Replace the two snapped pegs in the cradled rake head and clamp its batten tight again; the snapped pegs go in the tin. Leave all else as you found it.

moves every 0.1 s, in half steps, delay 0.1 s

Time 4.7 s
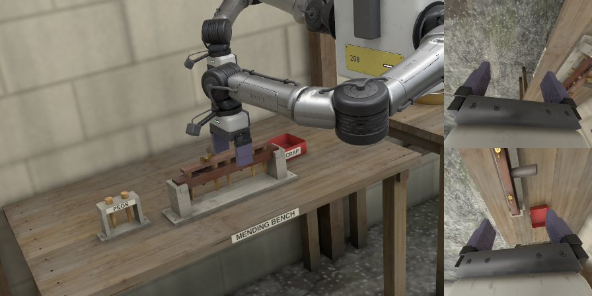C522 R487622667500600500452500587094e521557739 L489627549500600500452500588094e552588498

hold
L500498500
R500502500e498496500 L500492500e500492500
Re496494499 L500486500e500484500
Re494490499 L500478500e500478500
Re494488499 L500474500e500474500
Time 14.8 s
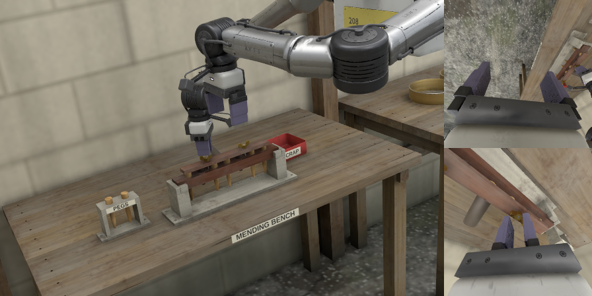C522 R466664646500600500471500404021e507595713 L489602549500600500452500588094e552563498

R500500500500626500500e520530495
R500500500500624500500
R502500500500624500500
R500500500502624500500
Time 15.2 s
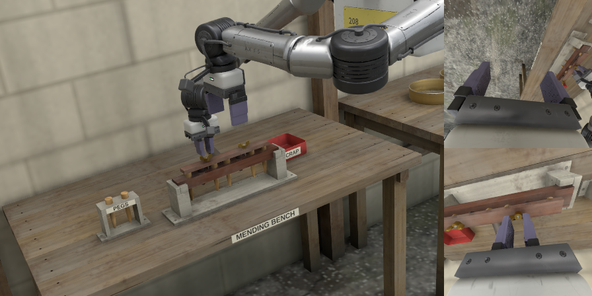C522 R467664646500600500407500463021e510600713 L489602549500600500452500588094e552563498

R500502498500624500500
R500502498500624500500
R500500500500626500500
R500500500500626500500
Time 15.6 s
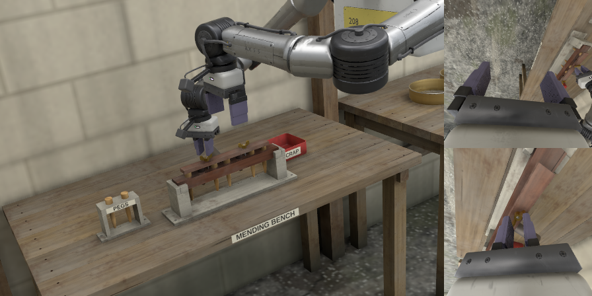C522 R466664646500600500412500548021e515606711 L489602549500600500452500588094e552563498

R500500500500624500500
R500500500500624500500
R500500500502624500500
R500500500502624500500
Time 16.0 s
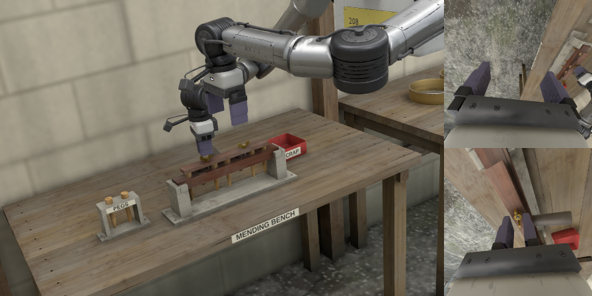C522 R466664646500600500483500599021e520614707 L489602549500600500452500588094e552563498

R500500500500624500500
R500500500500624500500
R500500500500624500500
R500500498502624500500
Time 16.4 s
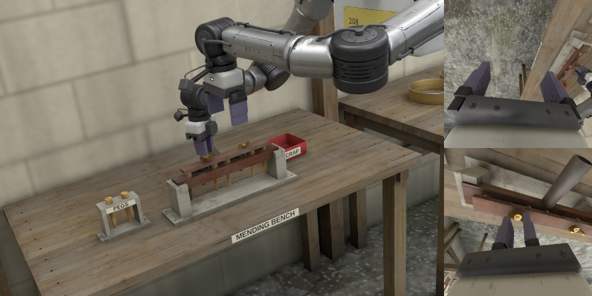C522 R466664646500600500566500575021e528623700 L489602549500600500452500588094e552563498

R502502498502624500500
R500500498502624502500
R500500500500624502500
R500500500500624500500
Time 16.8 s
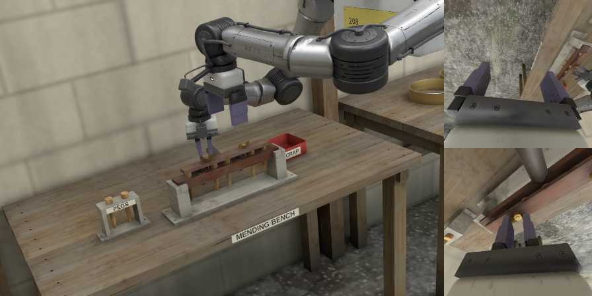C522 R466664646500600500600500496021e536632687 L489602549500600500452500588094e552563498

R500502498500620500500
R500508498502602500500
R500516500502578500480e523516422
R500516500502544500500e517510439
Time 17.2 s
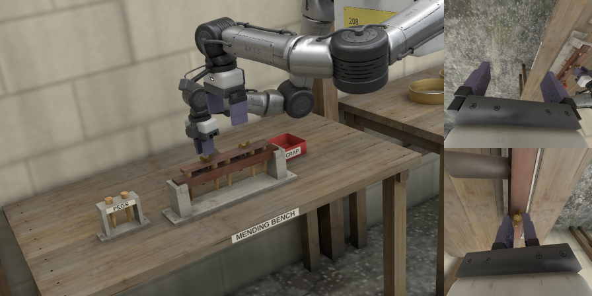C522 R467664646500600500564500423021e542638670 L489602549500600500452500588094e552563498

R500510498e511504462
R498504500e504500485
hold
hold
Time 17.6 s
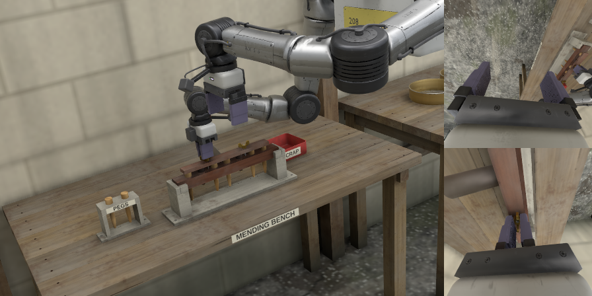C522 R467667646500600500548500412008e545639661 L489602549500600500452500588094e552563498

hold
hold
hold
R500500500500450500500
R500500500498400500500e484492573
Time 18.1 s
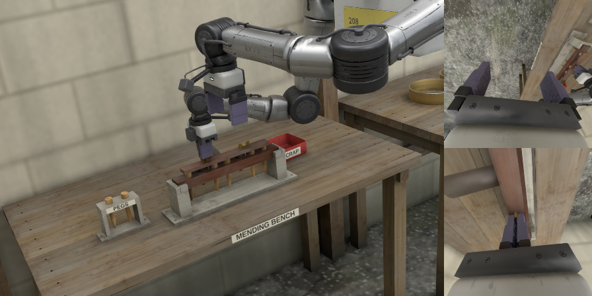C522 R467667646500600500551500414003e545639661 L489602549500600500452500588094e552563498

R500500500498376500500
R500500500500376500500
R500500500500374500500e470470587
R500500500498374500500
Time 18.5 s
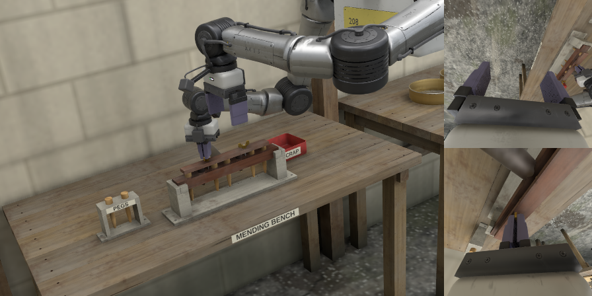C522 R467667646500600500598500483003e540637676 L489602549500600500452500588094e552563498

R500500500500374500500
R500500500500374500500
R500500500500374500500
R500500502500374500500
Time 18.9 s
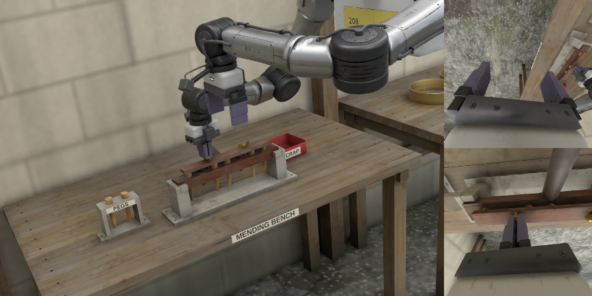C522 R466667646500600500575500567003e533629692 L489602549500600500452500588094e552563498

R500500502500374500500
R500500502500374500500
R500500502500374500500
R500500502500374500500
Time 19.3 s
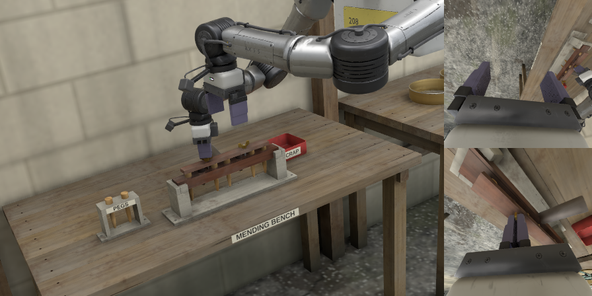C522 R466667646500600500494500600003e526620703 L489602549500600500452500588094e552563498

R500500502502374500500
R500500502502374500500
R500500502500374500500
R500500502500374500500
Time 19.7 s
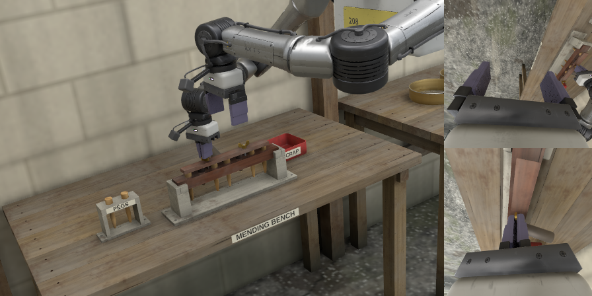C522 R467667646500600500418500558003e518611708 L489602549500600500452500588094e552563498

R500500502500376500500
R500500500500376500500
R500500500500374500500
R500500500500374500500
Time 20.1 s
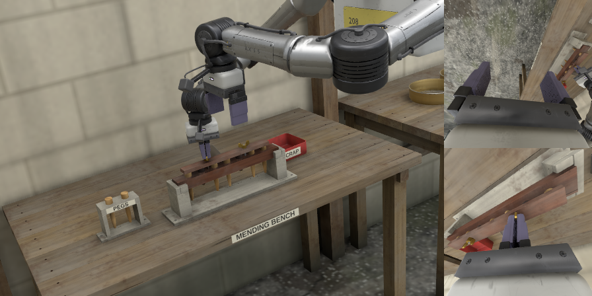C522 R467667646500600500404500473003e513604711 L489602549500600500452500588094e552563498

R500500500500374500500
R500500500500374500500
R500500500500374500500
R500500502500374500510
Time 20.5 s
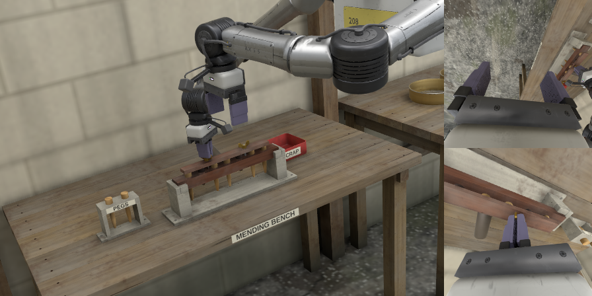C522 R467667646500600500461500408003e508598712 L489602549500600500452500588094e552563498

R500500502500374500507
R500500502500382500500
R500500500500424500500
R500500500500470500500
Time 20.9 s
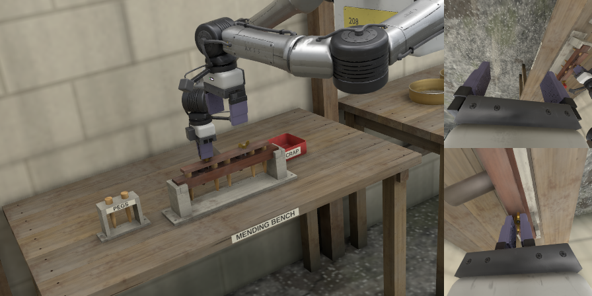C522 R467667646500600500543500410012e505594713 L489602549500600500452500588094e552563498

R498500500
R498500500500500500500
R498500500500500500497
R498500500500500500495
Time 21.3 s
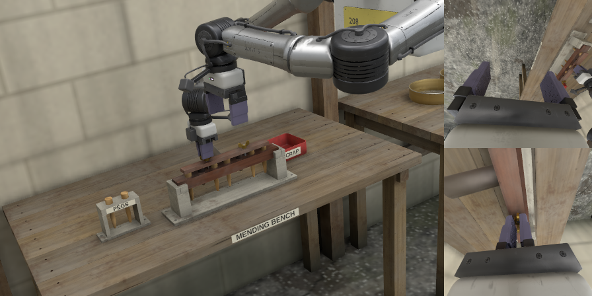C522 R467667646500600500548500413007e505593713 L489602549500600500452500588094e552563498

R498500500500500500505
hold
hold
hold
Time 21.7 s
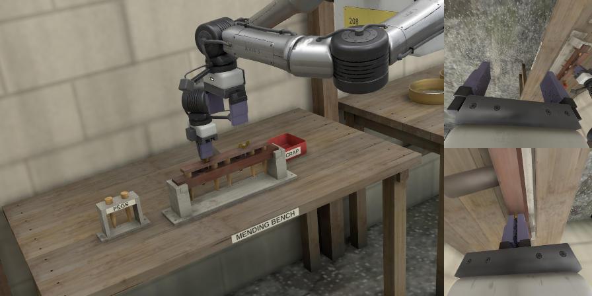C522 R467667646500600500549500413007e505593713 L489602549500600500452500588094e552563498

hold
R502488500500528500510
R502478500500560500500
R500482500500590500500
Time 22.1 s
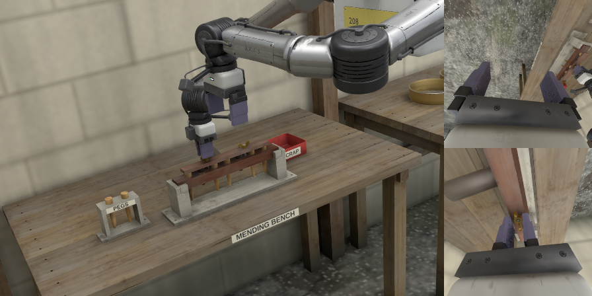C522 R466665646500600500537500407020e505593713 L489602549500600500452500588094e552563498

R500492500500610500500
R502500500500622500500
R500500500500626500500
R500500500500626500500
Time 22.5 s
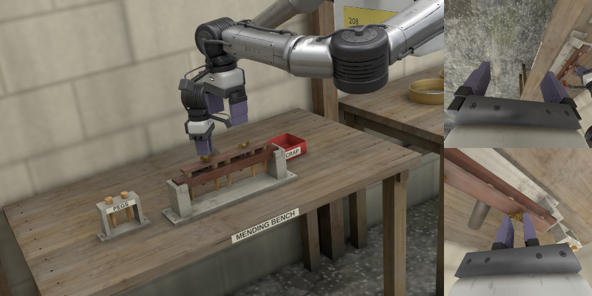C522 R467664646500600500460500408020e507595713 L489602549500600500452500588094e552563498

R500500500500624500500
R500502500502624500500e521532493
R500502500500624500500
R500500500500624500500
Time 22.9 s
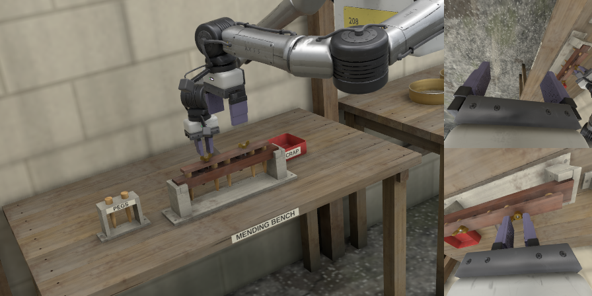C522 R466664646500600500404500473020e510600713 L489602549500600500452500588094e552563498

R500500500500624500500
R500500500500626500500
R502500500500626500500
R502500500502624500500
